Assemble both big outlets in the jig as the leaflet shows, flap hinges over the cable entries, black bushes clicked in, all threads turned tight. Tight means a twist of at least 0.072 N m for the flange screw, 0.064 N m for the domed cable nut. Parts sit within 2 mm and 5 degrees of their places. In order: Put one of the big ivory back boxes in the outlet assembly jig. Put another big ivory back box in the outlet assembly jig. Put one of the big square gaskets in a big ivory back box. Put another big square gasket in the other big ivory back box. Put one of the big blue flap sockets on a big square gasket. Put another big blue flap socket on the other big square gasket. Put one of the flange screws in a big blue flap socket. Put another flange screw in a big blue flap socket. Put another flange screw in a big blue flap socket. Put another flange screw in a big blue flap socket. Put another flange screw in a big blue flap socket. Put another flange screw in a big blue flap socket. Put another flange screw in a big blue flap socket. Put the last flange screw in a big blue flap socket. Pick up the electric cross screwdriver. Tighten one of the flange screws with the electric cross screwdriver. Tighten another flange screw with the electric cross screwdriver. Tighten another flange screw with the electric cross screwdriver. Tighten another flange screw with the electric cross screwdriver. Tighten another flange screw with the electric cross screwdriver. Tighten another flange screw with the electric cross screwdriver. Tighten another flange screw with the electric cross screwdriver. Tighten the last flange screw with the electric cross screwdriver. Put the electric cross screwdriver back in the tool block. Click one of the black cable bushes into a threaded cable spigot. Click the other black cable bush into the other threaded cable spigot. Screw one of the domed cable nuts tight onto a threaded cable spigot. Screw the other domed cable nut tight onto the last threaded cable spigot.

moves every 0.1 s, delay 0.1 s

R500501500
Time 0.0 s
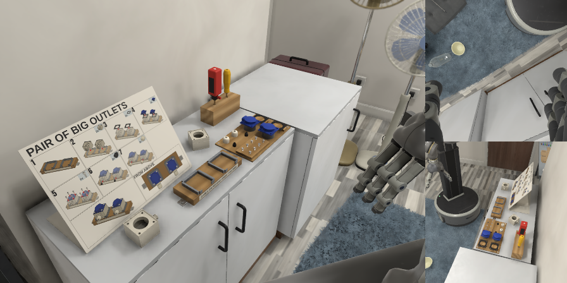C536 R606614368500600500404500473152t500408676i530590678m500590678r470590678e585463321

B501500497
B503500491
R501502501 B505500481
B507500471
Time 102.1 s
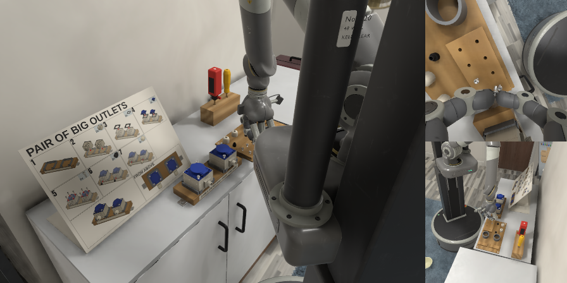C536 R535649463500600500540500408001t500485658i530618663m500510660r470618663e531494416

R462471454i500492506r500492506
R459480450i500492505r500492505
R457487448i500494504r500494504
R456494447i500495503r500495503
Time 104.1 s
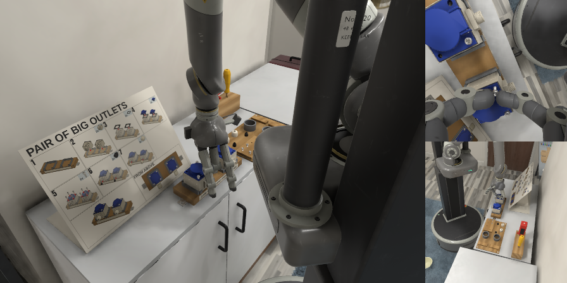C536 R498644421500600500540500408001t500486658i530603673m500510660r470603673e515484378

R502505499
R502507499t500502499i500499500m500497498r500499500
Rt500501500m500499500
Rt500499501i500501500m500500501r500501500
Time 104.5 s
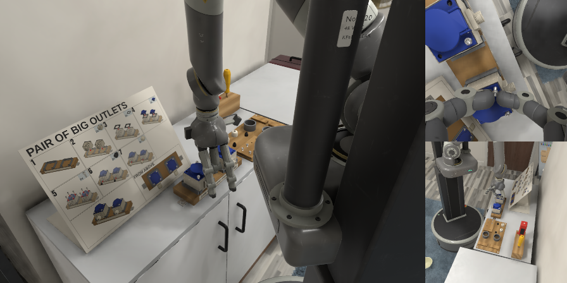C536 R498645421500600500540500408002t500486657i530602673m500511659r470602673e515484378

Rt500497501m500502501
Rt500496501m500504501
Rt500494501i500499500m500505501r500499500
Rt500493502i500510493m500508502r500510493
Rt500492502i500513491m500509502r500516489
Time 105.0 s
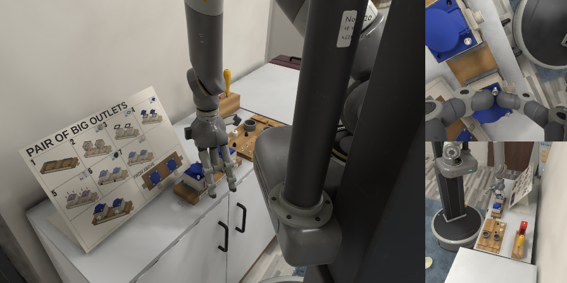C536 R498645421500600500540500408004t500484656i530603673m500511658r470603673e515484379

Rt500493503i500515489m500509503r500515489
Rt500493503i500512490m500508503r500512491
R502503499i500509493r500507494
R504495502t500495504m500506504r500505496
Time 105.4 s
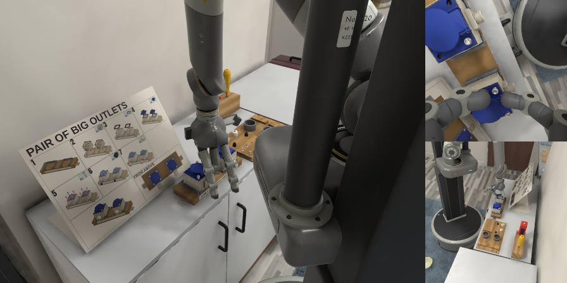C536 R498645421500600500540500408014t500480656i530618662m500517658r470619661e515484379

R508487508t500500501i500503498m500501501
R518485523t500505499i500496503m500494498r500499500
R528489538t500506498i500493506m500493497r500495504
R534497549t500502499i500501499m500499499r500502498
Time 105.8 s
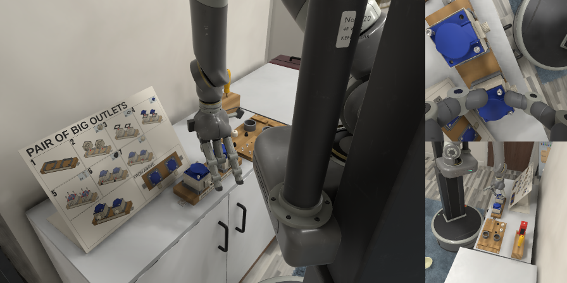C536 R502640426500600500540500408018t500478658i530623658m500519660r470623659e518481378

R537504553t500502499i500499500m500498499r500499500
R538510552t500500501i500505496m500501501r500504496
R537516552m500501501
R535523550
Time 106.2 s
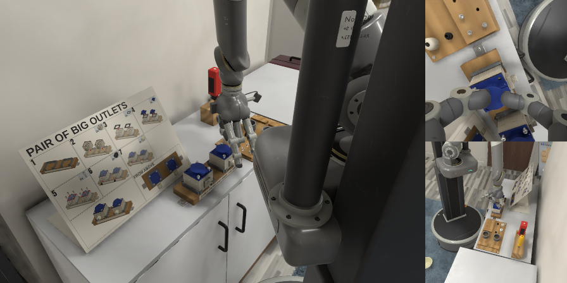C536 R517640449500600500540500408012t500481657i530622659m500516659r470621660e523485395

R533529546
R525535534
R517537522501500501500
R509531510
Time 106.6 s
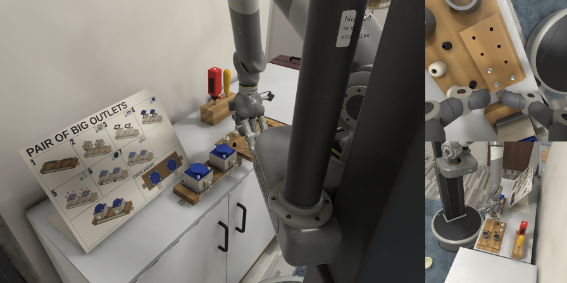C536 R530652469500600499540499408013t500481658i530624658m500517660r470624657e526498416

R503521502
R500510498
R501503498
hold
